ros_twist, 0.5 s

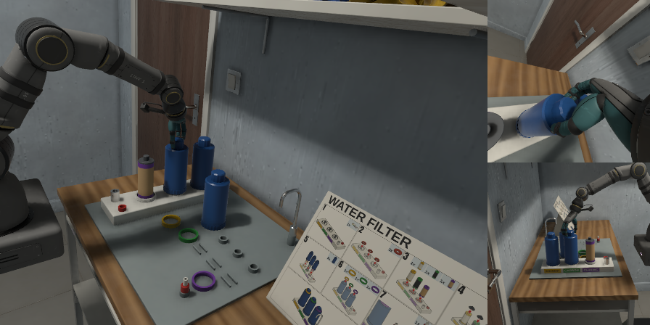R 556 93 226, 0 -3 -100, 75 66 -2, 53, tips 12 6 104, 20 71 106, 6 72 105. Base. Camera 66 -805 608, 61 69 -39, 78 -62 12

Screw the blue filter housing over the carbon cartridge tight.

twist: {linear: {x: 0.001, y: 0.000, z: 0.001}, angular: {x: 0.01, y: 0.01, z: 1.90}}
gripper: {position: 0.053}
thumb: {thumb_x: 0.000, thumb_y: 0.000, thumb_z: 0.000}
index: {index_x: 0.000, index_y: 0.000, index_z: 0.000}
middle: {middle_x: 0.000, middle_y: 0.000, middle_z: 0.000}
cmd_vel: {linear: {x: 0.000, y: 0.000}, angular: {z: 0.000}}
